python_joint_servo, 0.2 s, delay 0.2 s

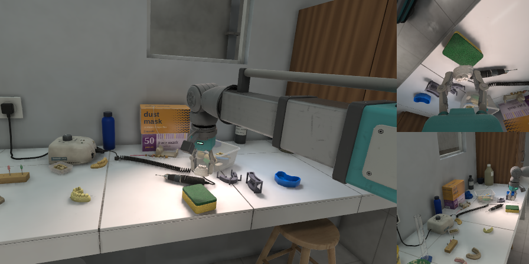R joints 74 81 128 -5 -87 54, 227 -678 105, -6 -8 -99, 79 -61 0, 36. Torso joints 579. Camera 427 -108 377, -29 -92 -27, -96 29 6
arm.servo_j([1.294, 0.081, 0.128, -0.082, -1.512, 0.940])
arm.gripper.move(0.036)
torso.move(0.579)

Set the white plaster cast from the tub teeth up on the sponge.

arm.servo_j([1.288, 0.080, 0.126, -0.082, -1.513, 0.958])
arm.gripper.move(0.028)
